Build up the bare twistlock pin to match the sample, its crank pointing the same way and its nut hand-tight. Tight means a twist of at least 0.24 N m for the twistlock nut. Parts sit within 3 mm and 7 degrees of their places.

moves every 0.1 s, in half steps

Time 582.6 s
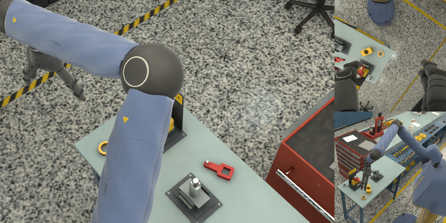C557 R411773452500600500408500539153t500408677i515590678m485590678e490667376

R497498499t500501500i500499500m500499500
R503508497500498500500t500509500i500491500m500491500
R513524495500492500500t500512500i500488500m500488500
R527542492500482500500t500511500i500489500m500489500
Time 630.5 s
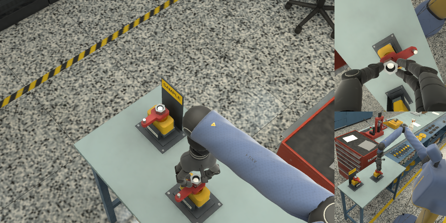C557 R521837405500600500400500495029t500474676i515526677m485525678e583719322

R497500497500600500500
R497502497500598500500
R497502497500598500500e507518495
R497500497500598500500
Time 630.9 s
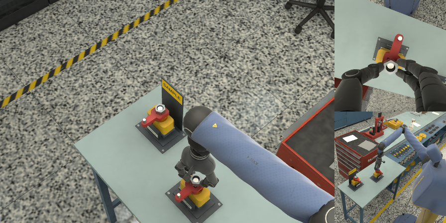C557 R521837405500600500422500563029t500474676i515526677m485525678e583722322

R497500497500596500500e505516496
R497502497501596502500
R497500497501596502500e506516493
R497500497500584500500
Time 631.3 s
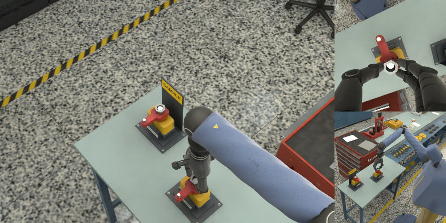C557 R521837405499600501482499598029t500474676i515526677m485525678e584724321

R497502497500550500500
hold
hold
R497498503t500511497i500491498m500490497e495490504
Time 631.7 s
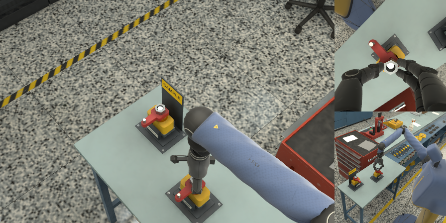C557 R521837405500600501504499600029t500474676i515526677m485525678e584725321

R497494510t500505499i500496499m500496499e490476508
R493494515t500500499i500501500m500501500e487478516
R486494520t500500499i500503500m500503500e487480518
R478496521t500500499i500505500m500505500e486480520
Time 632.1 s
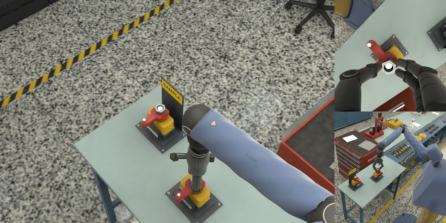C557 R520836407500600500504500600037t500466677i515526677m485525678e582720324

R475496520t500502499i500506500m500506500e484476521
R474496527t500499499i500508500m500509500e479476529
R478496534i500507501e480482531
R487496541
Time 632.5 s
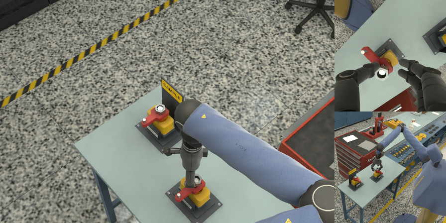C557 R515836412500600500504500600052t500460677i515533677m485533678e577714331

R500496540
R518496536m500501500
R533496531t500506499
R544498516
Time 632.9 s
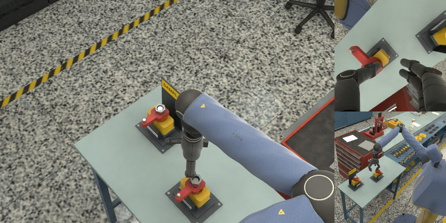C557 R517836420499600500505500600047t500466676i515535678m485535678e575715335

R546500498e511502479
R540498481t500497501
R529498470t500494501
R515498460t500493502
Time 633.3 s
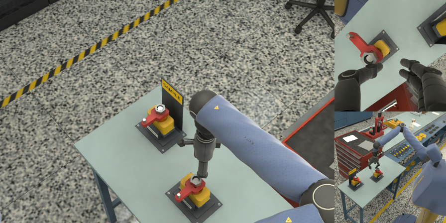C557 R526836418499600500504500600044t500469675i515535678m485536678e578715329

R502498454t500491502
R486498456t500488502
R472498464t500488502
R461496476t500491501e498498501
